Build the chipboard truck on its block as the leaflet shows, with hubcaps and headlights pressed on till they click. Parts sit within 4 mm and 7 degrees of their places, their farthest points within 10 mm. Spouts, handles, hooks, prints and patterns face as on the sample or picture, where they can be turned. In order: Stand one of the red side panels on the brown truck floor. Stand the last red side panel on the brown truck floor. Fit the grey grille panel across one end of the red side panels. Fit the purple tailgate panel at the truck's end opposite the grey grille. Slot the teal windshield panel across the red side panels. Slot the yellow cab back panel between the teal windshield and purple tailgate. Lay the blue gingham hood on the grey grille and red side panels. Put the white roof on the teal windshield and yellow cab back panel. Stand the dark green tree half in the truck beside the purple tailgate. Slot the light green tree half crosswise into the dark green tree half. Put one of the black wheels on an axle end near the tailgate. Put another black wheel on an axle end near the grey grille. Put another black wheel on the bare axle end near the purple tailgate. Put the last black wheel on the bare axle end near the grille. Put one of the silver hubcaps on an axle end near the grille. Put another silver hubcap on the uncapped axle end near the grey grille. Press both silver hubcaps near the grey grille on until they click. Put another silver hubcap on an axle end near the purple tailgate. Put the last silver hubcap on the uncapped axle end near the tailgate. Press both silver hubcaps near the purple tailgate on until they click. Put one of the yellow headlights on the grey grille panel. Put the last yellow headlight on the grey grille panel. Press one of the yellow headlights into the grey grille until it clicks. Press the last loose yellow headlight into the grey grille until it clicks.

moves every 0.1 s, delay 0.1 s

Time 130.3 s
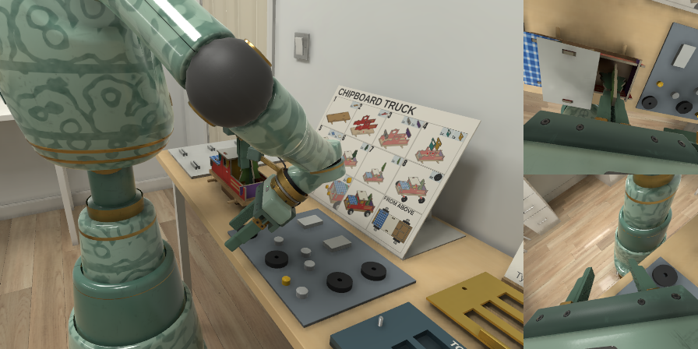C523 R485598405429570505507499600062e490519353 L488588465500600499545499411003e456533531

L499506500
L499507500
L499507501
L499506501
L498506501
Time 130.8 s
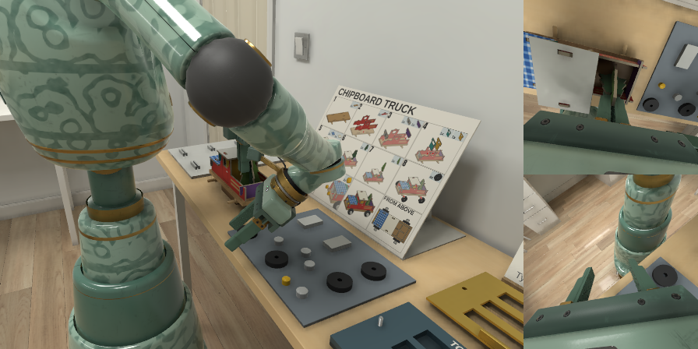C523 R485598405429570505506499600062e490519353 L488591465500600499545499411003e455534531

L498507501
L499506501
L500500500500500500500
L499500500
hold
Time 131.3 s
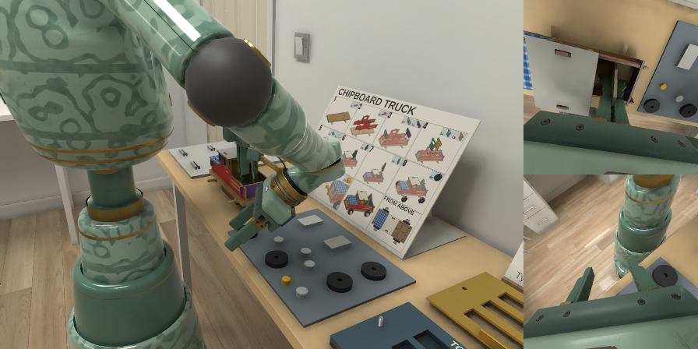C523 R485598405429570505507499600062e490520353 L488592465500600499545499411003e455534531

hold
hold
hold
L499500501500500501513
hold
hold
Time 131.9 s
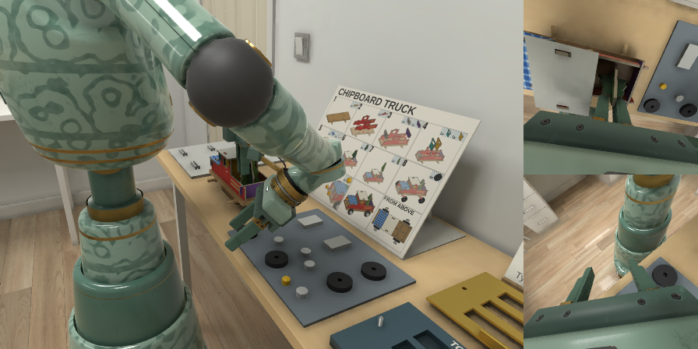C523 R485598405429570505507499600062e490519353 L488592465500600499545499411016e455534531

hold
L500497500
L500487500
L500474500
L500464500
L500461504
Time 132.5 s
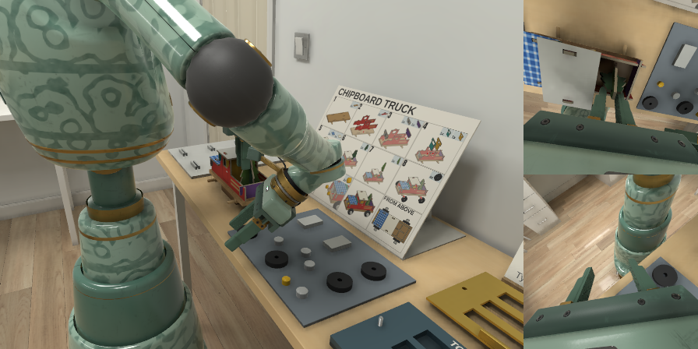C523 R485598405429570505507499600062e490519353 L488587465500600499545499411016e457532532

L496474522501498501500
L492490543501496501500
L489502557500494501500e473499548
L488506562500494501493e465501549
L488508563501494501500e461497547
